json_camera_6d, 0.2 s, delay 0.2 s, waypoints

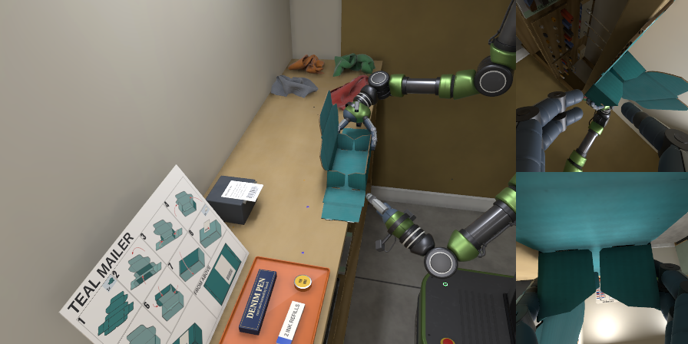R 318 -93 1425, -14 93 -34, 97 6 -25, 115, tips 0 -74 145, 12 58 147, -12 58 150. L 326 87 1185, -23 -39 89, -70 -57 -43, 44, tips 0 32 146, 12 -30 146, -12 -30 146. Base. Camera 1674, -10 -81 -58
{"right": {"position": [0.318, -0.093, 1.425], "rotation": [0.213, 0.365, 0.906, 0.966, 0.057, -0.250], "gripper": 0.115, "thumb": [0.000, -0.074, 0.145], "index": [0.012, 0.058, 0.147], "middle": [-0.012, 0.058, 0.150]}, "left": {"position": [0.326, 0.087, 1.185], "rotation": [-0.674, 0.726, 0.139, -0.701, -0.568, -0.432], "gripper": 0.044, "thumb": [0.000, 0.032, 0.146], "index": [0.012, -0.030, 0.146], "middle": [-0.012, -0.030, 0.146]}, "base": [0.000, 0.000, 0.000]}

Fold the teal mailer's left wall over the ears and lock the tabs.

{"right": {"position": [0.318, -0.092, 1.426], "rotation": [0.213, 0.365, 0.906, 0.966, 0.060, -0.251], "gripper": 0.100, "thumb": [0.000, -0.061, 0.150], "index": [0.012, 0.031, 0.147], "middle": [-0.012, 0.050, 0.151]}, "left": {"position": [0.333, 0.133, 1.183], "rotation": [-0.534, 0.825, 0.184, -0.783, -0.401, -0.476], "gripper": 0.045, "thumb": [0.000, 0.032, 0.146], "index": [0.012, -0.030, 0.146], "middle": [-0.012, -0.030, 0.147]}, "base": [0.000, 0.000, 0.001]}
